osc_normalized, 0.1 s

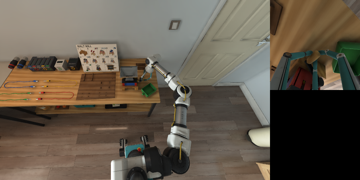R 760 -182 55, -3 31 -95, -100 -4 2, 18, tips 0 -15 200, 13 8 200, -13 8 200. Base. Camera 153 -16 979, 47 -6 -88, -13 -99 0

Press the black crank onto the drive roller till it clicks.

[0.000, -0.001, 0.006, -0.021, 0.004, 0.000, 0.80, 0.000, 0.000, 0.000, 0.000, 0.000, 0.000, 0.000, 0.000, 0.000, 0.000, 0.000, 0.000]
